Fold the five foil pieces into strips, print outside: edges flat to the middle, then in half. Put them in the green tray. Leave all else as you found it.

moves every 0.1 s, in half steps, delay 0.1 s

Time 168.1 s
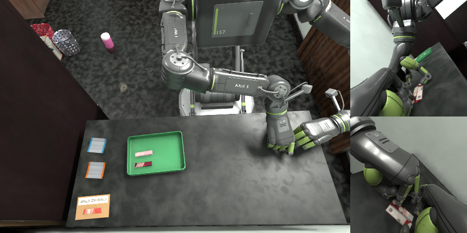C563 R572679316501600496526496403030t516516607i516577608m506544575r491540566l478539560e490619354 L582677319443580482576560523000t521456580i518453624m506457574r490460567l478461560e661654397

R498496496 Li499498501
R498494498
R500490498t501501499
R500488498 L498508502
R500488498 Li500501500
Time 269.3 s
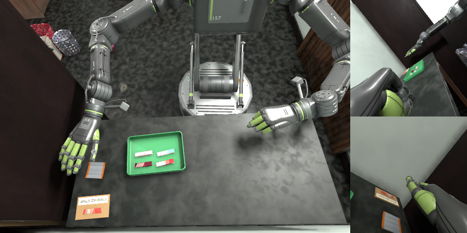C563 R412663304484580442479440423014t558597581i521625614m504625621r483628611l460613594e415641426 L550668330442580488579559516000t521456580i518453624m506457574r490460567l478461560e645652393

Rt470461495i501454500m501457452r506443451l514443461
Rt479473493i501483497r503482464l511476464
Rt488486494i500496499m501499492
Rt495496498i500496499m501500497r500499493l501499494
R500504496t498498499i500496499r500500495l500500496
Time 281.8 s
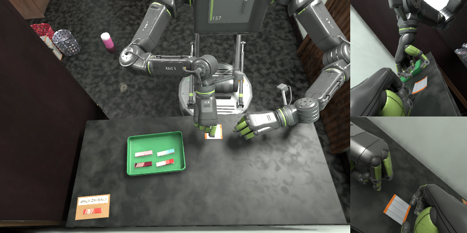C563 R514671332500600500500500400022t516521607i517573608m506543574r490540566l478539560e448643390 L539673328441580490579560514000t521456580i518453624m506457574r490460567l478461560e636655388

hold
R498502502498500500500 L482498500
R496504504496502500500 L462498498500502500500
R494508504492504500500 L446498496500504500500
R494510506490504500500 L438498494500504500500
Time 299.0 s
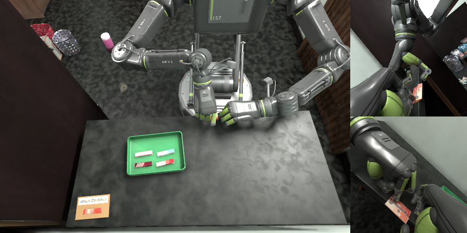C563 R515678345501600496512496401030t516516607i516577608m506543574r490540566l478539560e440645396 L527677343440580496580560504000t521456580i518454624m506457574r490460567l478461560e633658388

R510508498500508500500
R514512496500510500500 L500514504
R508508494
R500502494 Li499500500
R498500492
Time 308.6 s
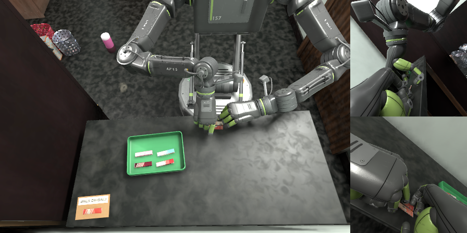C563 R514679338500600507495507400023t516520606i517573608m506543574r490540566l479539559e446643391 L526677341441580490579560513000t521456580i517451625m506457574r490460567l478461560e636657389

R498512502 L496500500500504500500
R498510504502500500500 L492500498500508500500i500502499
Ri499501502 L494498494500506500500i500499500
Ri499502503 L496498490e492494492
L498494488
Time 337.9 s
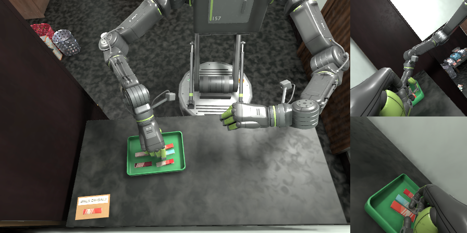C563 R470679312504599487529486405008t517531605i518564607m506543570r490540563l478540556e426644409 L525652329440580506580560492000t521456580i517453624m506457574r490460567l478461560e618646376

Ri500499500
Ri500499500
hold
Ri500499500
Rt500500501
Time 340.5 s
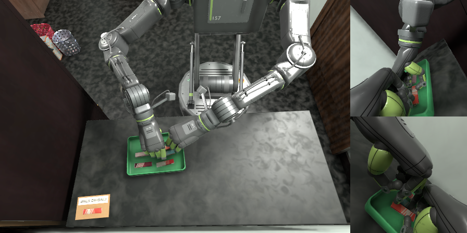C563 R470679312504599486529486405006t518532606i518562607m507544574r490540566l479539560e426644409 L482671317462592485585540534000t521456580i517453624m506457574r490460567l478461560e585635372

R484502498504500494500t500493502 L488508498502486496500
R484504500502500496500t499495501 L486512498
R490504502 L490514498500498500500
R496504502t498497501 L496512498
R500504502500500500500 L500510500
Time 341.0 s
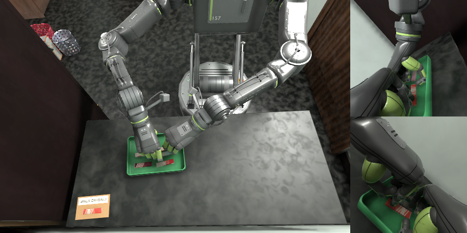C563 R467678311509599488529486405013t519527607i518565607m507544574r490540566l479539560e426644409 L479675316467593483583537543000t521456580i517453624m506457574r490460567l478461560e580633372

R498504502t498498500 L502510502
R492504502t498499500
R486504504
R484502504t499500500
R482500502t499500500e492490506
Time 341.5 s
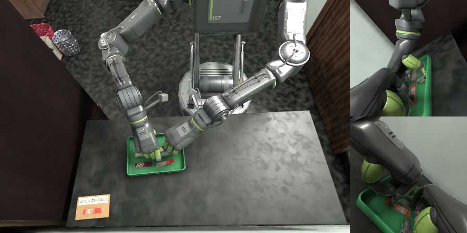C563 R466678312509599488528486405013t517527606i518565607m507544574r490540566l479539560e426644410 L479675316467593482582538543000t521456580i517453624m506457574r490460567l478461560e580634372

R482496500e494490504
R484490500 Li499498501
R490482500t500500501
R496474500t501501500
R500470500 L504502502
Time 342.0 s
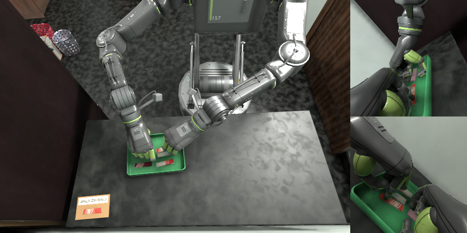C563 R461677312509599489528487405013t516527606i518565607m507544574r490540566l479539560e424642411 L478675316467593482582538543000t521456580i517452624m506457574r490460567l478461560e580634372

R502470500t501501500 L504494502i499500500
R502468502 L506480504i500501500
R504470502 L512464506
R504476502 L524454510
R502484502 L532454512
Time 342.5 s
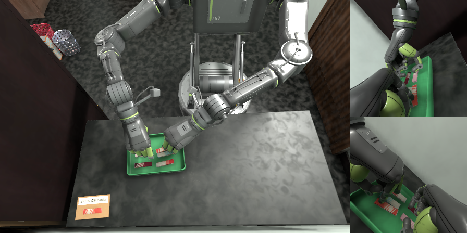C563 R461670311509599489528487405011t517528606i518565607m507544574r490540566l479539560e424639410 L480672316467593483583537543000t521456580i517452625m506457574r490460567l478461560e582632372

R502490502 L524472510
hold
hold
L500498502
hold
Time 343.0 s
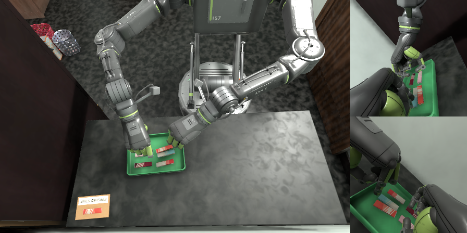C563 R461668311509599489528486405011t517528607i518565607m507544574r490540566l479539560e424638409 L484666318467593483583537543000t521456580i517452625m506457574r490460567l478461560e587628371

R502498502
hold
R504498502
hold
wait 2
R500484518t499489500i498512500 L520488512
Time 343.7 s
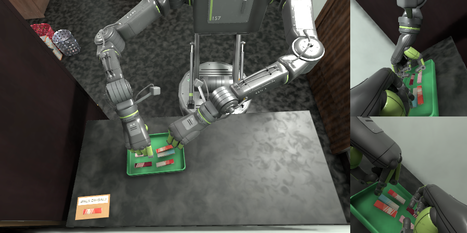C563 R462668311509599489528487405011t517528607i518565607m507544574r490540566l479539560e424639409 L484666318467593483583537543000t521456580i517452625m506457574r490460567l478461560e587628371

R500470532t496482509i497517508 L542480520e550478496
R500456546t497486507 L562470528
R502450556t499491505i499508506 L572468534
R500446558t500496502i500503502 L578466536
R500446558 L578466536
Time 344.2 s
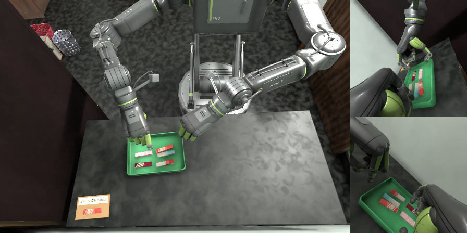C563 R461660320509599488528486405036t515512614i515583615m507544574r490540566l479539560e420636415 L495661323467593482582537543000t521456580i517452625m506457574r490460567l478461560e602623370

R500448558 L576466536
R500450556 L574468536e572478520
R500458546 L562474530
R500468534e490480518 L544482520
R500484518 L524490510
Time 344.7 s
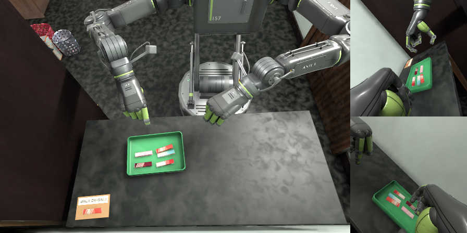C563 R461647335509599488528486405039t515510615i515584616m507544574r490540566l479539560e414631424 L515653332467593482582537543000t521456580i517452625m506457574r490460566l478461560e623618375

hold
R502498500
hold
hold
hold
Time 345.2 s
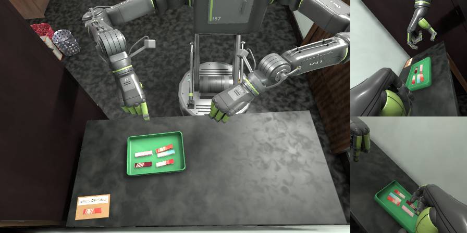C563 R461645337509599488528486405039t515510615i515584616m507544574r490540566l479539560e413629426 L517652333467593483583537543000t521456580i517452625m506457574r490460567l478461560e625618376

R502496502
R502496502
hold
hold
hold
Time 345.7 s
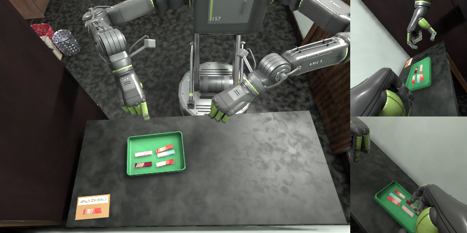C563 R461645337509599488528486405039t515510615i515584616m507544574r490540566l479539560e413629426 L517652333467593483583537543000t521456580i517452625m506457574r490460567l478461560e625618376

hold
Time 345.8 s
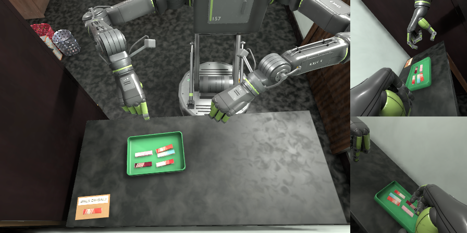C563 R461645337509599488528486405039t515510615i515584616m507544574r490540566l479539560e413629426 L517652333467593483583537543000t521456580i517452625m506457574r490460567l478461560e625618376

hold
hold
R502496502
done
